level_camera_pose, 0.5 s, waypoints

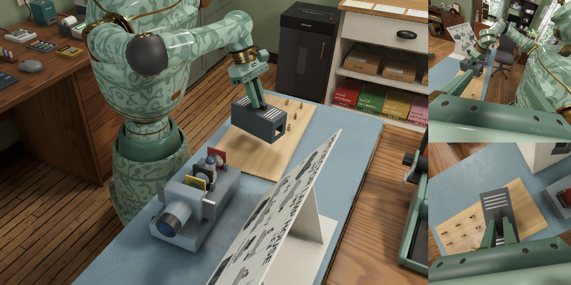R 116 585 934, 30 91 -27, -69 1 -73, 15. L 129 380 1289, -48 30 -82, -87 -3 49, 110. Base. Camera 737, -1 62 79, 100 1 0
R529646483530591473431501427015 L532595572452530418413497549110 B500500500

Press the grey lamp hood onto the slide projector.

R524635464508591460402500480000
